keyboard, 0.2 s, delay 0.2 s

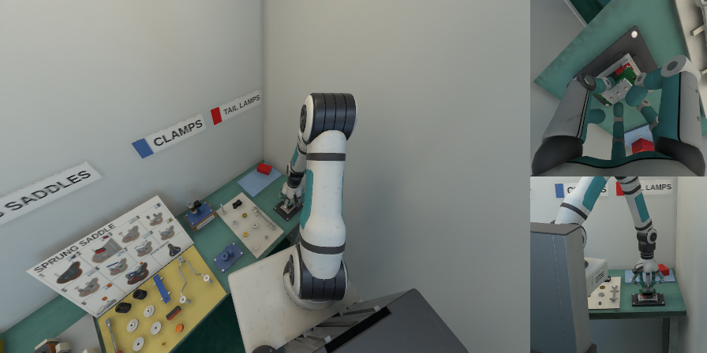R 135 819 524, 0 100 1, -69 -1 72, 34, tips 0 -23 147, 26 -9 108, 15 19 148, -17 23 147, -26 -9 109. Base. Camera 1738, 0 76 65, 100 0 0

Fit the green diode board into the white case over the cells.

> d1 f4 s1 i1 e2 x3
